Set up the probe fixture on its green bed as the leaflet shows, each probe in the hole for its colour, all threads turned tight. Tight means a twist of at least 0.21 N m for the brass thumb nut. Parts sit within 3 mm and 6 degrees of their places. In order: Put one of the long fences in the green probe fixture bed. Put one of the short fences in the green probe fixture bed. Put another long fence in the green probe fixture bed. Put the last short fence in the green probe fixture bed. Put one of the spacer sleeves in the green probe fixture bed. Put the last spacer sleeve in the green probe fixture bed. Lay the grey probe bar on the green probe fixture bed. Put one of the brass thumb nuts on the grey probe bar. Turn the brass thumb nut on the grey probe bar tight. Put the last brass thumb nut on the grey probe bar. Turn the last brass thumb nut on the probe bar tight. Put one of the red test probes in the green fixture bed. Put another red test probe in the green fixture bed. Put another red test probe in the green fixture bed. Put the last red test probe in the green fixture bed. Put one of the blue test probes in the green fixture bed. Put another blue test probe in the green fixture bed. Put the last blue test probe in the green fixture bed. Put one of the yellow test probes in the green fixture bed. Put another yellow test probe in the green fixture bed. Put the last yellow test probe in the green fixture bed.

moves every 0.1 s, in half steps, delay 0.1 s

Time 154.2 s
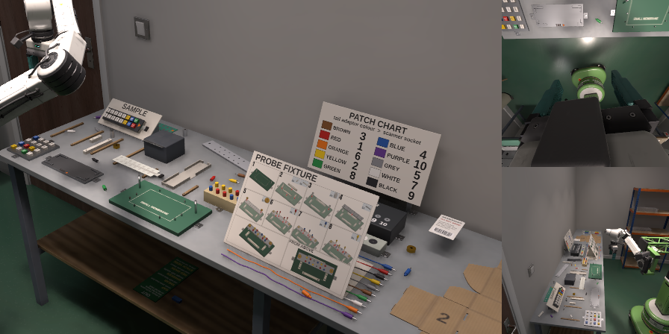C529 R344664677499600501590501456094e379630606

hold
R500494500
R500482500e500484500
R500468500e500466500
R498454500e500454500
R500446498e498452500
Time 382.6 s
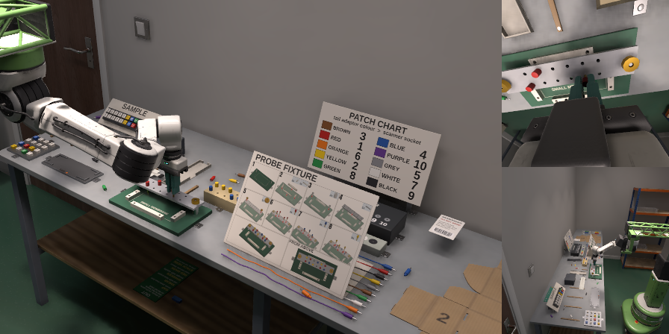C529 R440754656500600500581500442011e429678573

R500518500
hold
hold
R500500500500500500510
hold
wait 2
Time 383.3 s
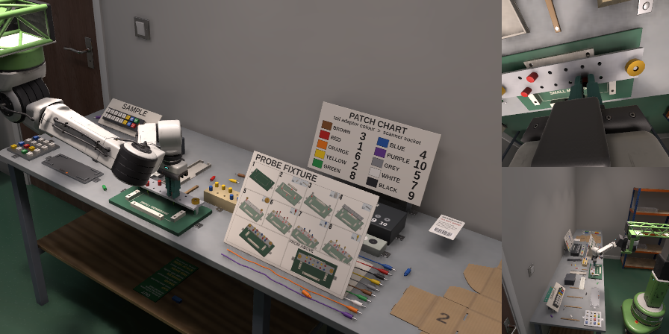C529 R440755657500600500581500442019e428679573

hold
hold
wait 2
R504472499
R514448499
R552452504
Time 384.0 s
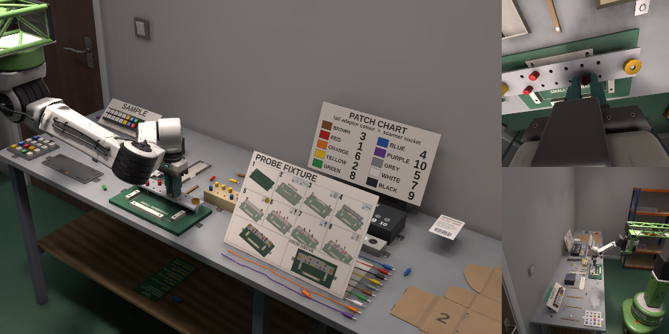C529 R443749657500600500581500442021e429676573

R593472509
R619488510e523476538
R623494509e523480545
R624498511e522484551
R623500509
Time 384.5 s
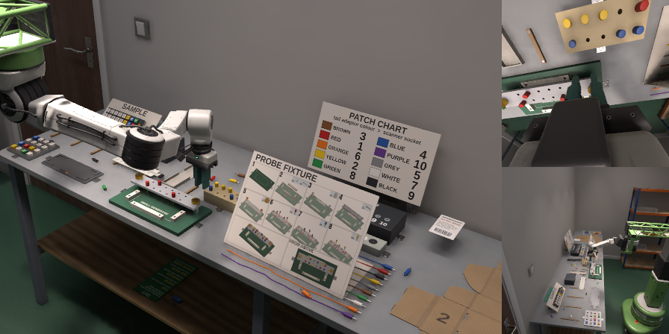C529 R474746659500600500581500442021e434670583

R621498511
R616500510
R595512508
R571524505
R540532503
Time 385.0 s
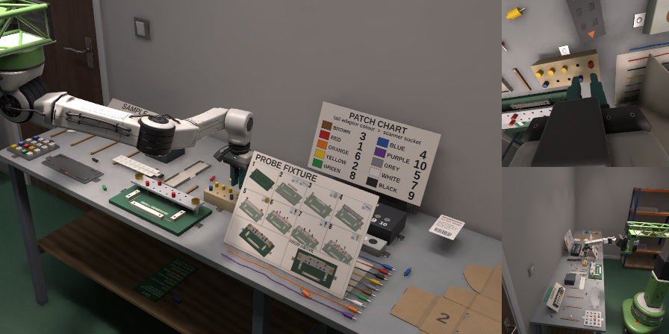C529 R497748661499600500581501441021e438671601

R516530501e501508522
R503518498e499506506
R500508500e498504501
R500514500e498510504
R498524501e497512507
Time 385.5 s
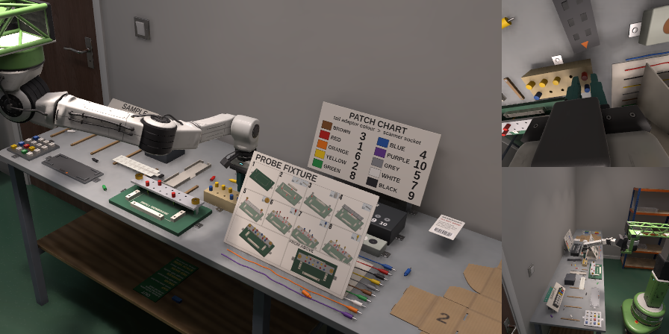C529 R499754661500600500581500442021e438673604

R500526500
R500520500
hold
hold
hold
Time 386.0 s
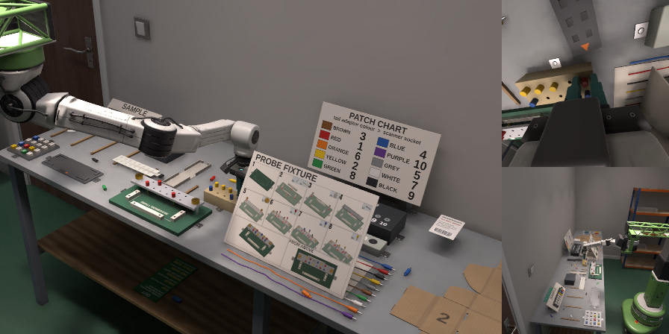C529 R499758661500600500581500442021e438676606

hold
R500500500500500500479
hold
hold
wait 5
R499472498
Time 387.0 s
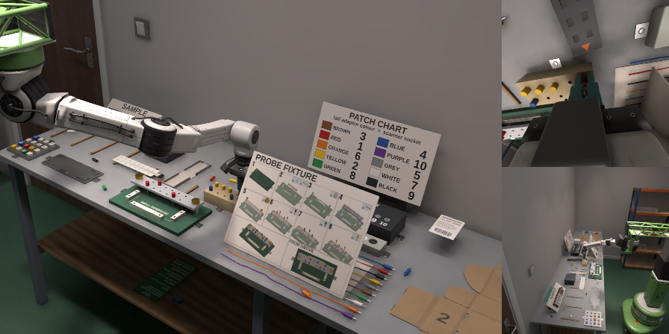C529 R499758662500600500581500442011e438676606

R498440497
R489410498e507452465
R472402498e507440455
R432430495
R394468490
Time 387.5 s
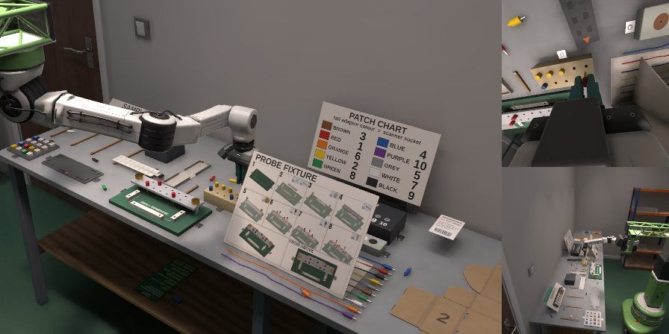C529 R492739661501600500581499442011e439665595

R374494490
R373500491e479504434
R374502493e480506445
R380502491e480508452
R400512491e483512463
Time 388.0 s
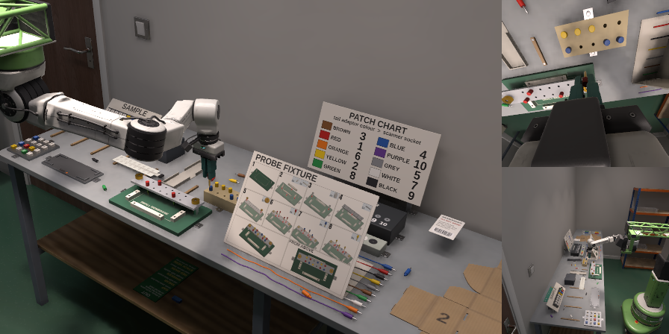C529 R463738659501600500581499442011e433666577

R425520495
R457528499
R483528500
R497518500
R500506500
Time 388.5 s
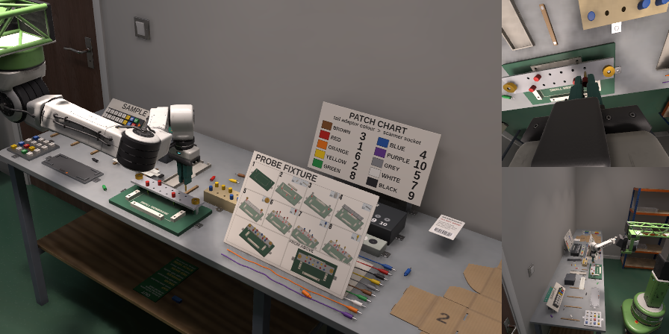C529 R450743657500600500581500442011e431670575

hold
hold
R501514502
R501528502
R500540500
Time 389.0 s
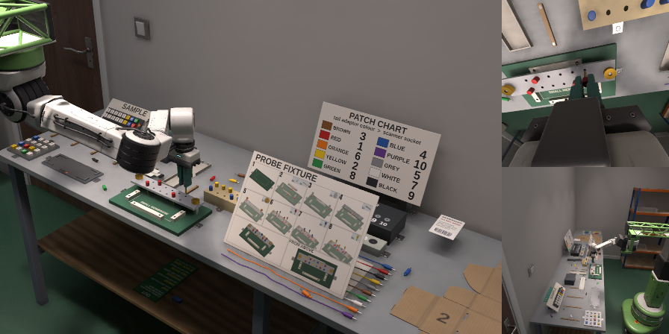C529 R450747658500600500581500441011e431672575

R500542500
R500538500
R500530500
R500516500
hold
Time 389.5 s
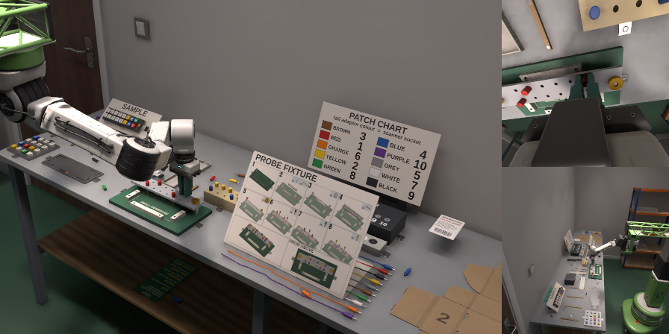C529 R450755658500600500581500442011e430677576

hold
R500500500500500500510
hold
hold
hold
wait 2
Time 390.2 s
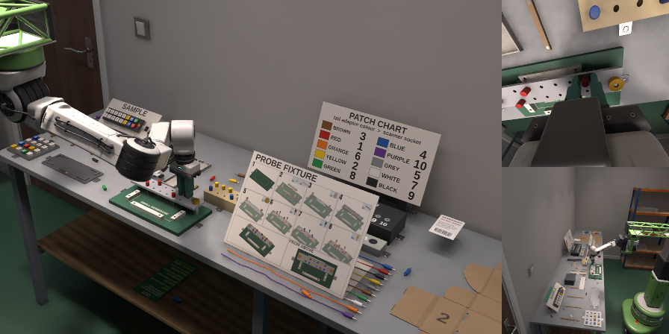C529 R450755658500600500581500442021e430677576

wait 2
R501476502e505480496
R506456505
R532454524
R559466544
R574480555
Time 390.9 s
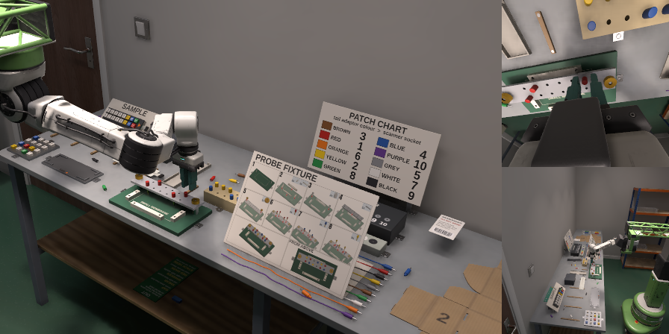C529 R457747663500600500581500442021e434672581

R573494553e525490571
R559514544e515500558
R541526529e507510544
R521532515
R509526506
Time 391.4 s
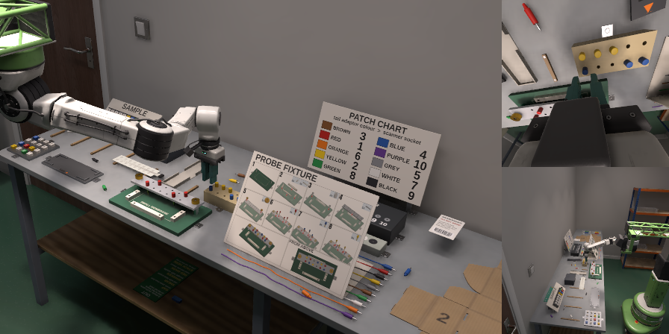C529 R470751672500600500581500442021e437673595

R501514502
R498506501
R499512498
R499524498
R500526500
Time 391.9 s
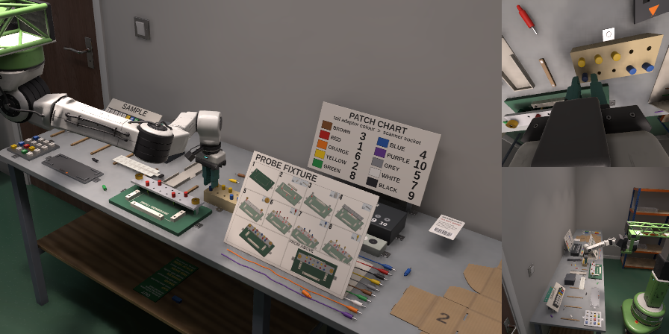C529 R470756672500600500581500442021e437676596

R500520500
hold
R500502500
hold
hold
R500500500500500500479
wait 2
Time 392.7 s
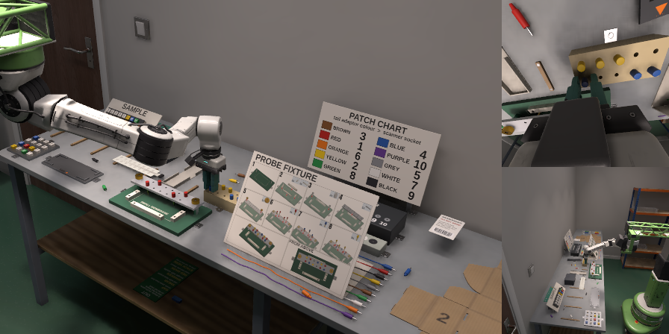C529 R470758673500600500581500442021e436677597

R499498498
hold
hold
hold
hold
R500472500
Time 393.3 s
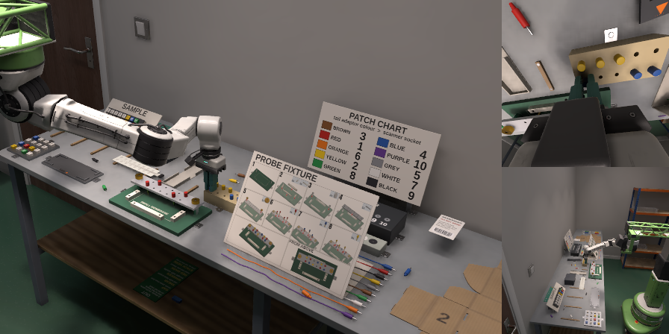C529 R470758673500600500581500442011e436677596

R497440500e508462487
R489410498
R472402498
R433432497
R396470494e493488463
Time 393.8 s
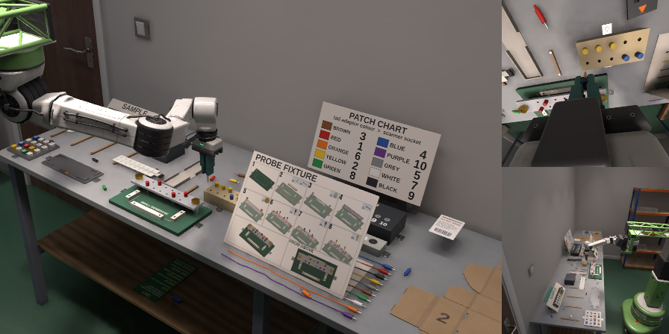C529 R463739672500600500581500442011e437668591

R378494492e491502467
R375500492e490510473
R375502492e491516481
R381504493e494516492
R402510495
